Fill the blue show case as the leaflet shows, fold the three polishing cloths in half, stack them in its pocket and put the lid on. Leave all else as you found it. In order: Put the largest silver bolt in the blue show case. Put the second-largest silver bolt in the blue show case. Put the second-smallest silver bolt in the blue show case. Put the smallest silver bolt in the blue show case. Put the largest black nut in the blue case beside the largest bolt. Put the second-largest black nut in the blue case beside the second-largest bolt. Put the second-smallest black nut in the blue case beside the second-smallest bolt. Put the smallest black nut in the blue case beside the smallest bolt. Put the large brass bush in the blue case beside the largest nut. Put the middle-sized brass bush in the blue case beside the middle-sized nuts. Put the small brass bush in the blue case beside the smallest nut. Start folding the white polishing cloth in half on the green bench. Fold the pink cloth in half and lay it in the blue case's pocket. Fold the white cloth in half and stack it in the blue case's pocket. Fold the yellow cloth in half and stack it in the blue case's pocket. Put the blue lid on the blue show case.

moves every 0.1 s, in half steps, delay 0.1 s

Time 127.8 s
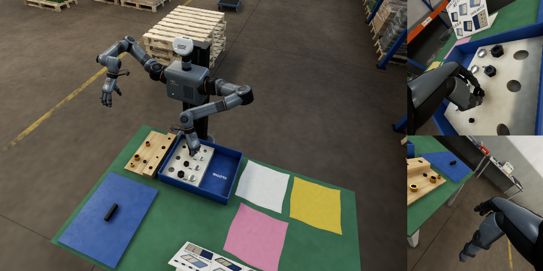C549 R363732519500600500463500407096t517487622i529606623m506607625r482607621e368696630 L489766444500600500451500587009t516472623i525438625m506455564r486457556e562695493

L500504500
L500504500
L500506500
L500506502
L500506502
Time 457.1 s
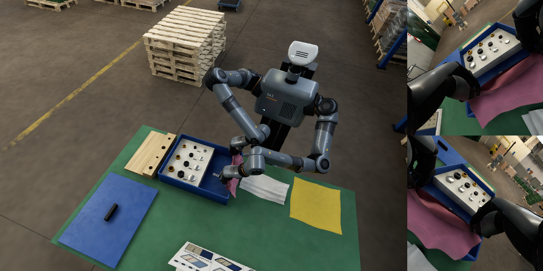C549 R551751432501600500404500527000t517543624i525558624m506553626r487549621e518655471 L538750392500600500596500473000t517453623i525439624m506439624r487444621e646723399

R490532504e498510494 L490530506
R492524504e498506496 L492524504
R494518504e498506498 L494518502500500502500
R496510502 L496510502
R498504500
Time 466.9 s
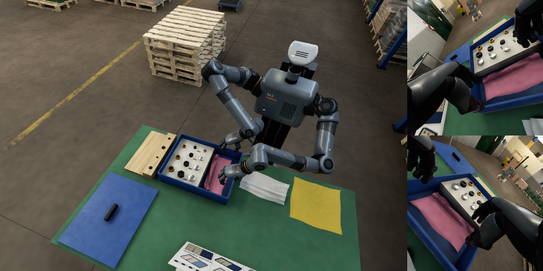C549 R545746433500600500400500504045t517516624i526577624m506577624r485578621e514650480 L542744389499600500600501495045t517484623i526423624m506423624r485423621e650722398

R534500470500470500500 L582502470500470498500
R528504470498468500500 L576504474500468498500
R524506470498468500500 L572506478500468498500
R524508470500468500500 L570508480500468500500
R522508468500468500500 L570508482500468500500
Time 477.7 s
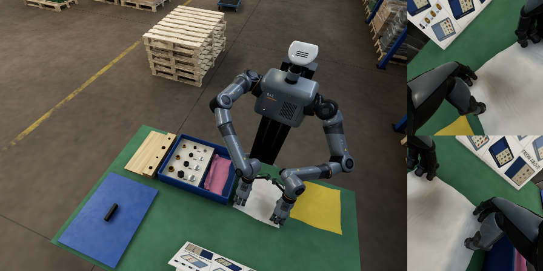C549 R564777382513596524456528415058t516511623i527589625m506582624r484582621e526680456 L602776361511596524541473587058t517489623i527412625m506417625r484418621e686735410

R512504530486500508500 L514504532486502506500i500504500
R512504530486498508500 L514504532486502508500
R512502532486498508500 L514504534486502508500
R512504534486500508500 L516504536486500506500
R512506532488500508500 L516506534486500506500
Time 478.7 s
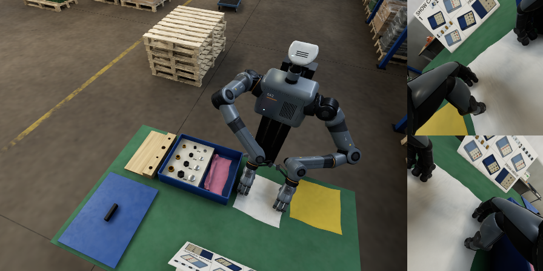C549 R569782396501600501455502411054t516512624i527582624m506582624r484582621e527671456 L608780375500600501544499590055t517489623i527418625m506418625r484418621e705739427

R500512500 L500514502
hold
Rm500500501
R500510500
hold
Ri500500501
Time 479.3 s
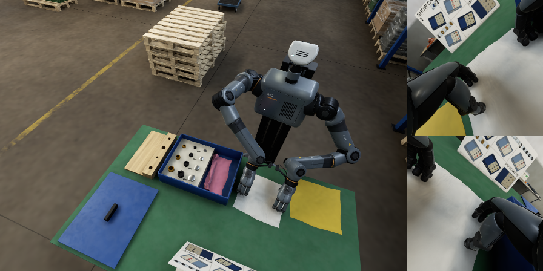C549 R569783396500600501455501411054t516511623i527582624m506582624r484582621e528673455 L608781376500600499544501590054t517488623i527418625m506418625r484418621e705740428

R500508502
R500506502t501501500 L500508500
R500506500502500500500
hold
hold
Li500501500
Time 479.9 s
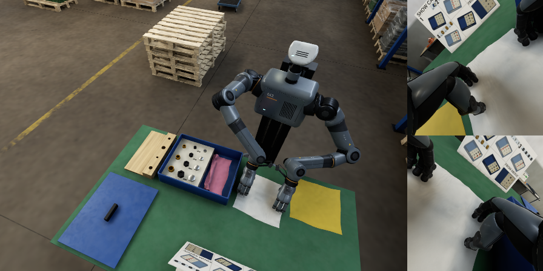C549 R569783396500600500455500411054t517512623i527582625m506582625r484582621e528673455 L608781375500600499544501590054t517488623i527418625m506418625r484418621e705740428

Rt500499500i500500499 Lt501500501m500501500
L500506500
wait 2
Rt500505500i499495500m500495500r500495500 Lt500497500i500505500m500505500r500505500
hold
Rt500505500i500495500r500495500 Lm500505500r500505500
Rt500505500i500496500m500499500r500495500 Lt500496499i500505500m500505500r500505500
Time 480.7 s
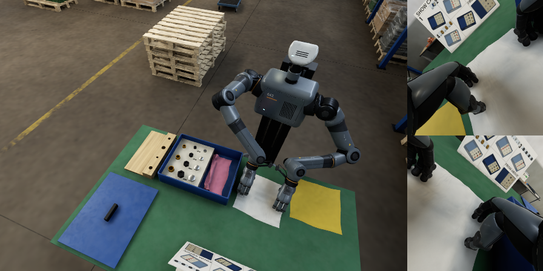C549 R569783396500600501455501411051t517513624i526578624m506581625r485579621e528673455 L608781375500600500545500590052t517488624i527420625m506421625r485421621e705740427

R500504502i500496500m500500499r500495500 Lm500505500r500505500
Rt500505500i500496500m500499500r500495500 L502508502t500496500i500505500m500505500r500505500
Ri500496500m500500501r500494500 Lt500495500m500505500r500505500
R500506500t500505500r501494500 Li499505500m500505500r500505500
Rt500505500i500496500r501494500 Lt500495500i499505500m500506500r500505500
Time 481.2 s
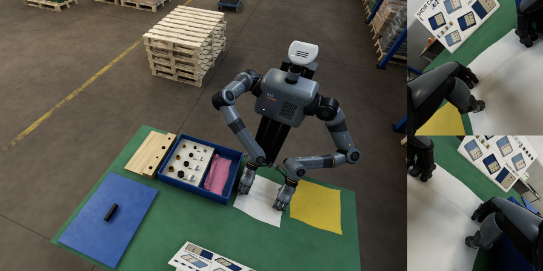C549 R569783396500600501455501411045t517516624i526573624m506581625r485571621e528673455 L608781375500600499545501590043t517483624i526421625m506426625r485429621e705740428

Rt500505500i500496500m500501500r501494500 Lt500496500i499506500m500501500r500505500
R498504500t500506500i500496500r501494500 Lt500496500i499506500r500505500
Ri500495500r501494500 Lt500495500i499506500r500506500
R500506500t500506500i499494500r501494500 Lt500495500i499507500r500506500
Rt501506500r501494500 Lt500495500i500503499r501506500
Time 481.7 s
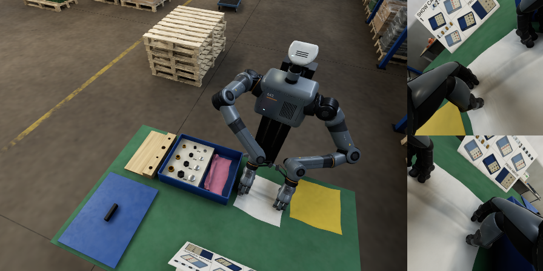C549 R569783396500600501455501411040t516520624i526570625m506582625r486561621e528673455 L608781375500600499545501590034t517477624i526426625m506427625r486437621e705740428

R500506502t501507499i500498499r501494499 Lt500495500i500502499r501506500
Rt500507499r501494499 L502508502t500495500r501506500
Rr501494500 Lt500495500r501506499
Ri500499500 Lt500494500i500501500r501506499
R498504500t500505500r500496500 Lt500493500i500501500r501506499
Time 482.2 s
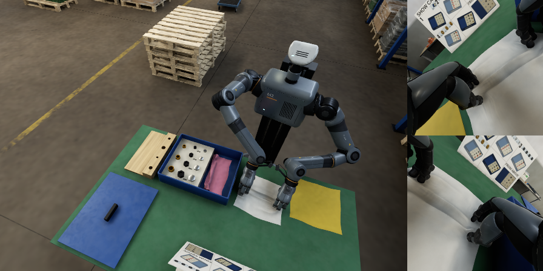C549 R570783396500600501455501411034t516526624i526569624m506583625r487552621e528673455 L608781376500600499545501590029t517472624i526427625m506427625r487446621e705740428

Lt500492499r500505500
Rt500505500 Lt500491499
R498506498t500506500 Lt500490499
Rt500506500
Rt501505499i500498500m500499500r499514501 Lt501492499
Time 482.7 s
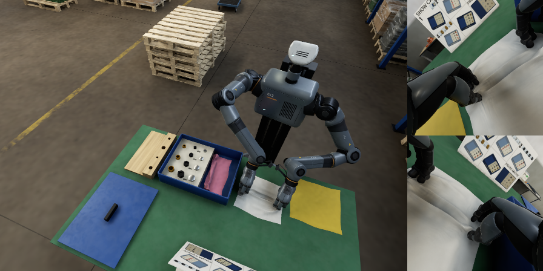C549 R570783396501600501455501411031t516529624i526569625m506582625r487548621e528673455 L608781376500600500545500589022t516466625i526427625m506428625r487451621e705740428

Rt501509497i500495499m500497500r498520500 Lt501491499
Rt502513496i499493498m500495499 L500506496t501491499
Ri499494499 Lt501491499i500502500m500501500r500496500
Rm500497500 L500508496t501490497i500505499m500503499r499484500
R500504502 Lt502486495i499507499m500505499
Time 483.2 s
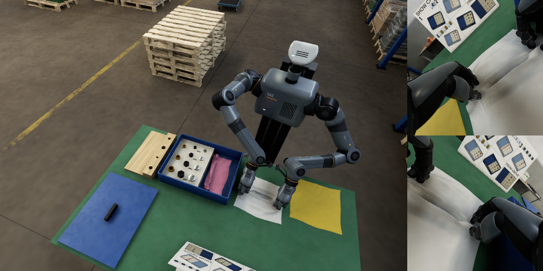C549 R570783396500600501455501411014t518541621i525562623m506579624r486567621e528673455 L608781376500600500545500589017t516462625i526428625m506428625r487451621e705740428

R500506502i500498500 L500506496t502484494i499507499m500505499r499490500
Rr500499500
Rt500501500m500498500
L502506502
Rm500498500
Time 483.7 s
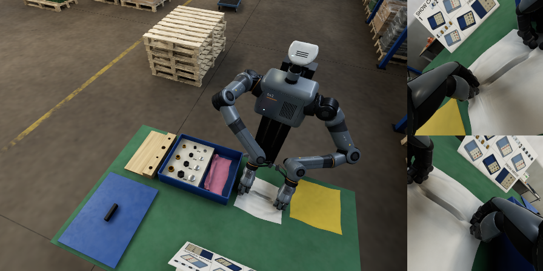C549 R569783396500600500455500411010t518543621i525561624m506578624r486567621e528673455 L608781375500600500545500590000t517449621i525433624m506434624r486436621e705740427

Rt500501500i500498499
Rr500499500 L500508500
hold
hold
Rm500497500
hold
hold
hold
L502506500
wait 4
L502508500
hold
hold
R500508502
hold
R500506504
hold
hold
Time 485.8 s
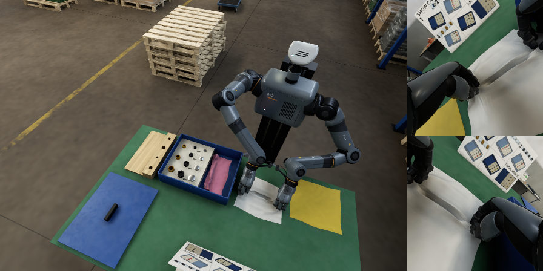C549 R569783396500600500455500411009t518544621i525560623m506578624r486566621e528673455 L608781375499600499545501589000t517449621i525433624m506434624r486436621e705740428

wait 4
L502506500
hold
hold
L500508500
hold
hold
L502506502
hold
hold
hold
R500504502 Lt500497499
L500504500
R500502502
Lt501498499
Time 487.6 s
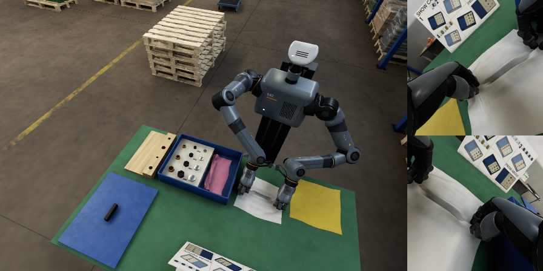C549 R569783396500600501455500411009t518544621i525560623m506578624r486566621e528673455 L608781376500600499544501590000t517449621i525433624m506434624r486436621e705740428

L502502500
R500500502
R500498502 L500500500
R500496502 L500498500
R500494500 L500494500
R500494500 L500492500
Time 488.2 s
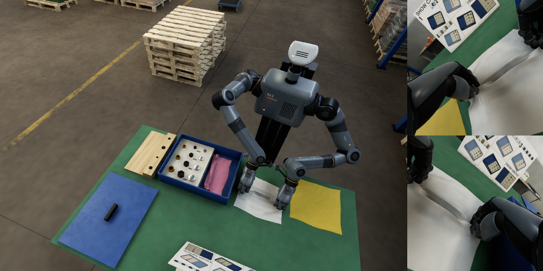C549 R569782396500600501455501411007t518544621i525560623m506576624r486566621e528672455 L608781376500600500545500590000t518449621i525434624m506434624r486436621e705740428

R500492500 L500492500
R500490500 L500492500
R500490500 L500490500
R500492500 L500490500
R500492500 L500492500
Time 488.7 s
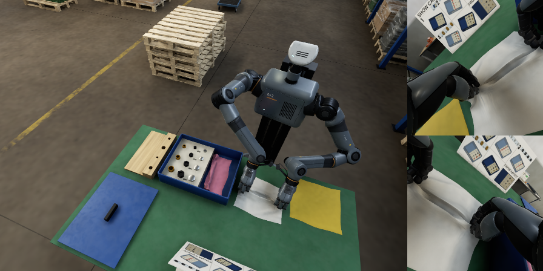C549 R569780396500600501455501411007t518544621i525559623m506576624r486566621e527671456 L608778376500600500545500590000t518449621i525434624m506434624r486436621e705739427

R500492500 L500492500
R500492500 L500492500
R498492500 L500492500
hold
hold
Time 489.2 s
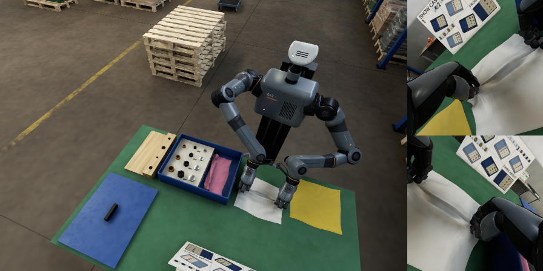C549 R569778396500600501455501411007t518544621i525559623m506576624r486566621e527669457 L608776376500600500545500590000t518449621i525434624m506434624r486436621e705739426

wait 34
R500494500 L500494502
R500488500 L500488502
R500484500 L500484500
R502482502 L500482500
R502480502 L500480500500500502500
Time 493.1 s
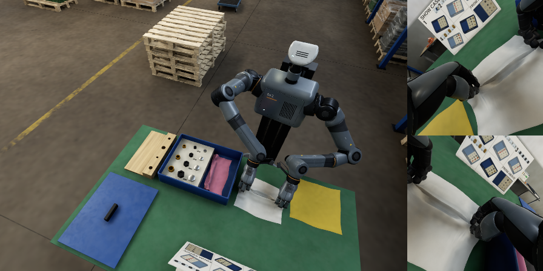C549 R569776396500600501455501411007t518544621i525559623m506576624r486566621e527668457 L608774376500600500545500590000t518448620i525435624m506434624r486436621e705738426

R500478500498500500500 L500478500t500499500
R500478500 L500478500
R500478500 L500478500
R500480500 L500480500t500499500r500501500
R500482500 L500480500t499507503i500500501m500501501r500503500
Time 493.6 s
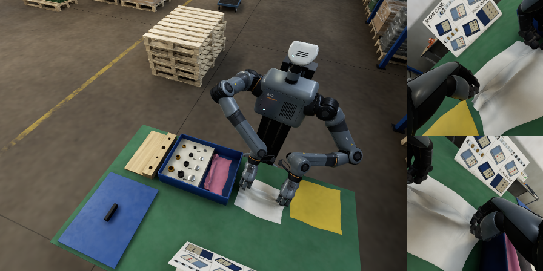C549 R569770396500600500455501411007t518544621i525559623m506576624r486566621e526664459 L608769376499600500545500589000t518448621i525435624m506434624r486436621e705737425

R500488500 Lt499506503i500503501m500503501r501506500
Lt499508502i500504500m500504500
Rt499494503i500502502m500498501r500497500 Li499506500m500505500r501506500
R500500500t499495503i500500502m500496501r500495500 L500500500i499506500m500505500r501506500
Rt499497502i500498501m500496500r500495500 Li500505500m500505500r501506500
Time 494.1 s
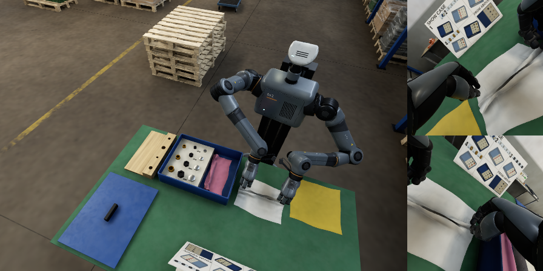C549 R569767396500600500455500411009t518543622i525560624m506575624r486565621e525662460 L609766376499600500545500589000t516456624i525439625m506438624r487443621e705737424

Rt499502501i500495500m500495500r500495500 Li499506500m500505500
Rt500503500i499494500m500495500r500495500 Li499506500m500505500
Ri499495500m500495500r500495500 Lm500505500
Ri500495500m500495500r500495500 Lt501498500i500503499m500501500
Rt500501500m500495500r500495500 Lt501496499i500504499
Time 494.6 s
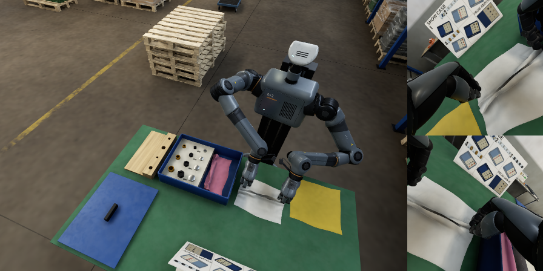C549 R569767396500600500455501411003t517542624i524555625m506568625r487557621e525662460 L609766376499600500545500590000t516458624i524447626m506446625r487449621e705737424

Rm500495500r500496500 Lt501497499i500503499
Rm500495500
Ri500498499m500495500 Lm500501500
Rm500495500 Lt501496499
Rm500495500
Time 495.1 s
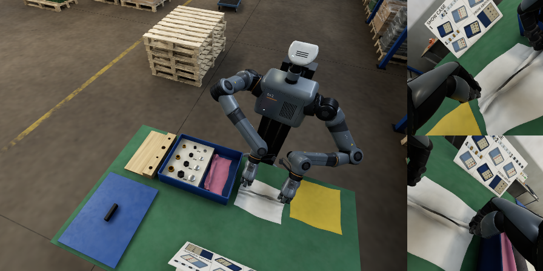C549 R569767396500600500455501411000t517541624i524553625m506560625r487552621e525662460 L608766376499600500545500590000t516458624i524448625m506446625r487449621e705737424

Rm500495500
Rm500495500 Lt501497499
Rt501505498i500496499m500500499
Ri500497499m500501499
hold
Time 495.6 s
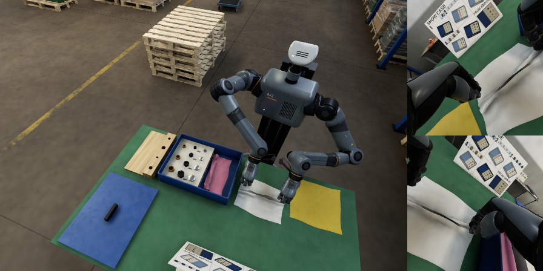C549 R569767396500600500455501411000t517541624i524553625m506553625r487552621e525662460 L608766376499600500545500590000t516458624i524447625m506446625r487449621e705737424

Rt501505499i500496499
hold
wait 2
Rt501504498
hold
hold
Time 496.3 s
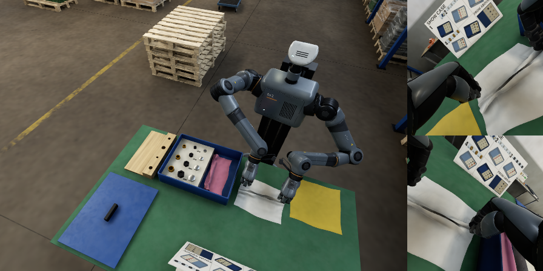C549 R569767396500600500455501411000t517542624i524553626m506554624r487552621e525662460 L608766376499600500545500589000t516458624i524447625m506446625r487449621e705737424

hold
hold
hold
Rt500504499i500497499
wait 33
Ri500498499
Li500502499
hold
Ri500497499
Li500503499m500500499
hold
Lt501497499
Lt501496498
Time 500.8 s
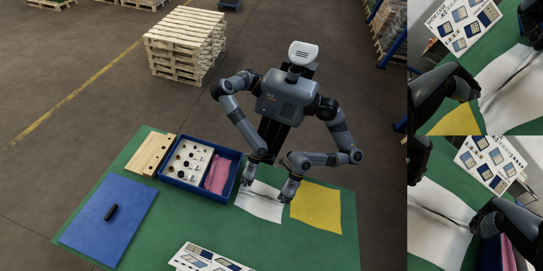C549 R569767396500600500455501411000t516542623i524553625m506554624r487552621e525662460 L608766376499600500545500589000t516458623i524447625m506446624r487449621e705737424

Rt501503499i500498499 Lt501497499r500499500
R500504498t500496500i500504500m500505501r499506501 L500502502t500504500i500496500m500495501r499493500
R498506496t500485501i501513501m500513501r499511500 L500506502t500515501i501485502m500486501r499486501
R498510496t500479500i502517501m500514500r498520500 L502510502t500521500i502481500m500483500r498483500
R498512496500498500500t500482500i502516500m500513500 L502512502i501484499m500487500r499489499
R498512494i501509499 L502514504498498500500i501493499r499491499
R496512492498498500500t501497500 L500514504t501503500i500497499
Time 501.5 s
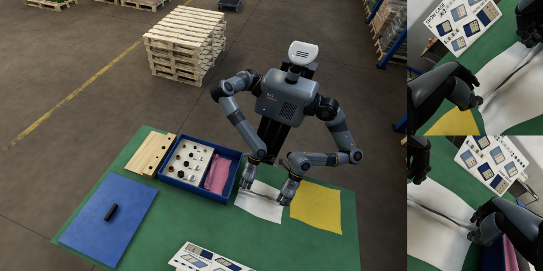C549 R569769395500600501456501410030t516524624i526569626m506569625r485570621e526664459 L609768376500600500545500590030t516476624i526430625m506429625r486432621e706737425

R496514492 L500514504
R498516494 L502516504500498502500
R498516494500498500500 L502518504
R498516494 L502516504
R498516494 L500514502
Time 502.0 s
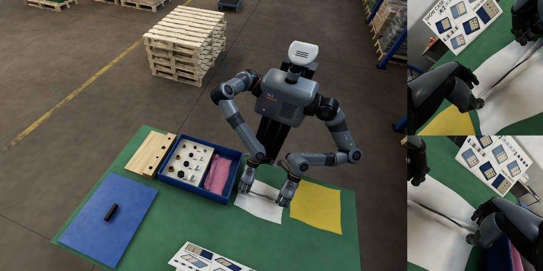C549 R568774393500600500457500410036t517520624i526573625m506573625r485573621e526667458 L609772377499600499543501590036t517479624i526427624m506427625r485427621e706739427

R496516496 L500516502
R498516496 L502516502
R500516498500498500500 L502516502
R500516498 L500516500500498500500
R498516500 L500514500
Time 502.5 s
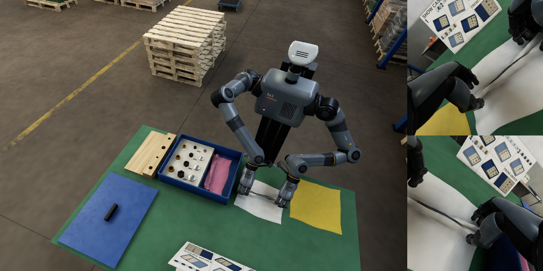C549 R568778392500600500458500409036t517520624i526573625m506573625r485573621e527670457 L609777378499600499543501590036t517479624i526427624m506427625r485427621e707740429

R500514500 L500512500
R500510500 L500510500
R500508500 L500508500
R500506500 L500506500
hold
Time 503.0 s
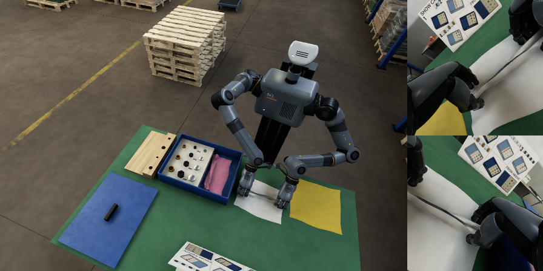C549 R568782392500600500458500409036t517520624i526573625m506573625r485573621e527673456 L609780377499600499542501591036t517479624i526427624m506427625r485427621e706740430

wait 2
L500500502
R500502500 L500502500
R500504500 L500504500
R500506500 L500506500
L500506500
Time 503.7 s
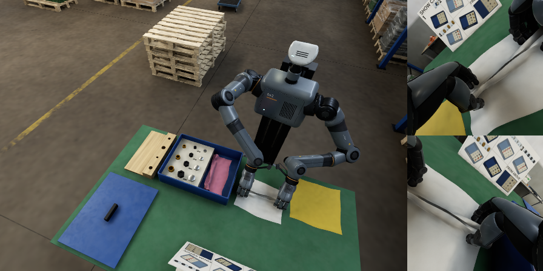C549 R568782392500600500458500409036t517520624i526573625m506573625r485573621e527673455 L609781377499600499542501591036t517479624i526427624m506427625r485427621e706741430

R500506502 L500506500
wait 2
R500504500 Lt500501500
Ri500499500 Lm500499500
Rt500499500
hold
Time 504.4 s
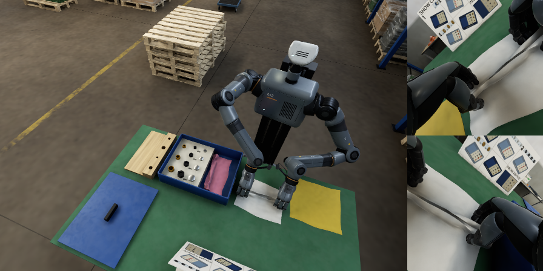C549 R568783392500600500458500409036t517521624i526573625m506573625r485573621e527674455 L609781377499600499542501591036t517479623i526427624m506427624r485427621e706741430

hold
Rt500496500i500502499m500503499r500503500 Lt500504500i500497500m500495500r500496500
Rt500489500i501509499m500510499r499509500 Lt499511500i501491501m500488500r499491500
Rt500482500i501515500m500514500r499513500 Lt500519499i501486500m500481499r499486500
Rt500474498i502517500m500516500r499516500 L500504502t500527499i502481500m500476499r499484500
R502506502t500469497i501516500m500516500r498517500 Lt500530497i502476499m500474498r499484500
Rt501472494i501511500m500515500r499514499 Lt501527494i502477497m500483499r499488500
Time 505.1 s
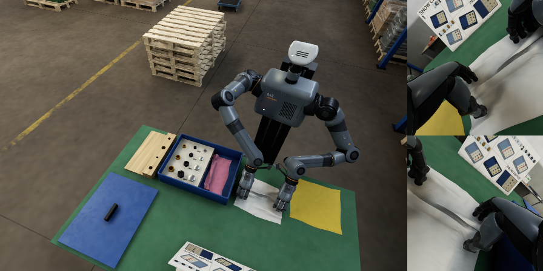C549 R568783392500600500458500409073t517501623i528591625m506588624r484590622e527674455 L609781378498600499542501591078t517501623i527411625m506403624r484409621e706741430

Rt500490498i501508500m500516500 L500504498t500508498i502483496m500496500r499491500
R498502498500500500500t500505502m500515500 L500504498t500496502i501495499m500504502r499494500
Rt500510504i500501500m500513500 L500506498t500492504i500504502
R498504498 Li499507502m500505501
R498504498t500504501 Li499505502
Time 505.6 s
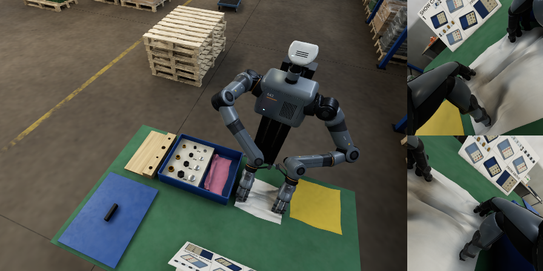C549 R568783392500600499458499409096t517490623i529601625m506605624r483601621e527674455 L609782377498600498542502591096t517513622i529394623m506394624r482397621e706741431

Rm500502500 L500508500t500492502i500504501m500506500r500505500
Rt500507502i500496501m500499500r500496500 L500508500t500488503i500506502m500508501r501506500
Rt500513503i499493501m500495501 Lt500489503m500507501
Rt500513503i500493501m500495501r500496500 Lt500493503i500503501r500503500
R498506498t500510502 Lt500496502i500501500m500504501
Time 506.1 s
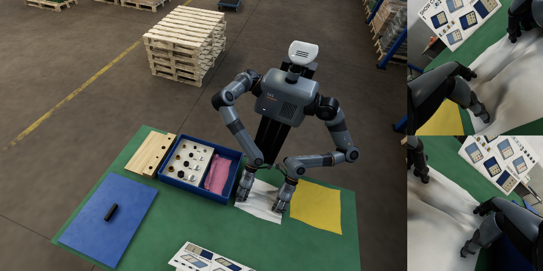C549 R568783392500600499458500409089t517495624i528596625m506605625r483597621e527674455 L609782378498600499542502591092t517507623i528400625m506397624r483403621e706741431

R498506498t500506501i500499500 L500508500t500498501i500499500m500503501
Rt500504501i500501500m500498500 L500506498
Rt500502500 Lt500499500
R498504500t500501500i500502500 Li500499499m500502500
Rt501500500m500499500 Li500499500m500502500
Ri500502499 Lt500498501i500500499m500503500r500501500
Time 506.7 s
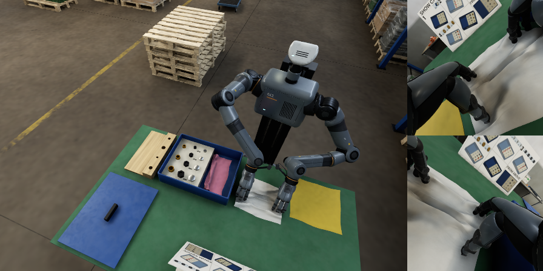C549 R568783392500600500458500409087t516496624i528595626m506603625r483596621e527674455 L609781377498600499542502591094t516509623i529399625m506398624r483404621e706741430

Li500501500r500502500
R500506500t500499500 L502508500
Ri500501500r500499500
L502506500
R500504500
hold
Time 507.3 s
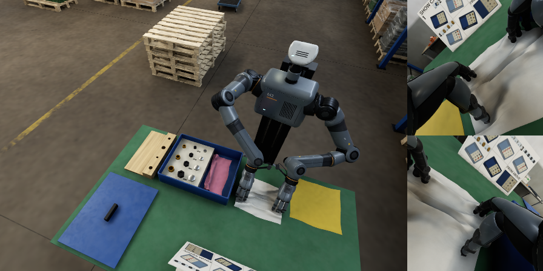C549 R568783392500600500458500409088t517496624i528597625m506603624r483595621e527674455 L609782377498600499542502591094t516509623i528400625m506398624r483406621e706741430

hold
R500506502
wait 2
R500504500
R500502500 L502504500
R500498502 L502500500
R500494502 L500496500
R500490500 L500490500
R500486500t500497499i500503500m500499500r499506500 L500486500
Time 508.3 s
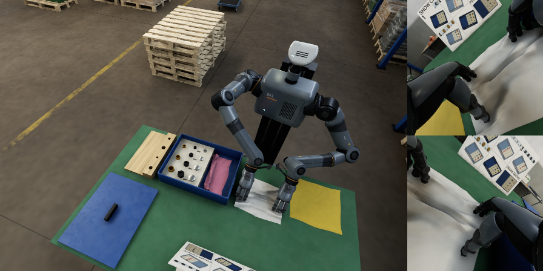C549 R568782392500600500458500409089t517495624i528597625m506602625r483595621e527673456 L609781377499600499542501591091t516507624i528400625m506400624r483406621e706741430

R500484500 L500486500t500502499i500498500m500497500r499492500
R500486500m500499500 L500486500i500499500m500496500
Li500499500r499493500
R500498500
Lr500499500
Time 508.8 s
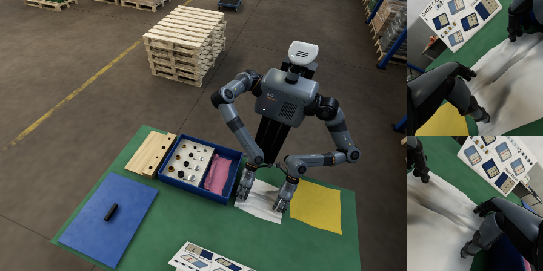C549 R568779392500600500458500409093t517492623i528600625m506602625r483601621e527671456 L609778377499600499542501591095t516509623i529398625m506397624r482397621e706740430

hold
Rt500504500i500498500m500497500r500496500 Lt500494501i500503500m500503500r500502500
R498500496502500500500t500510500i499492500m500492500r501491500 L498498496502500498500t500488501i499508500m500509500r501507500
R496498490504500498500t500513500i499489500m500488500r501487500 L496496490504500498500t500486501i499511500m500512500r501511500
R496496486506500496500t500512500i499490499m500488500r501487500 L492494484506500496500t500488500i499510500m500512500r501511500
R494494484508498496500t500506500i499490500m500488500r501494500 L492494480508498496500t500491500i499511500m500512500r501511500
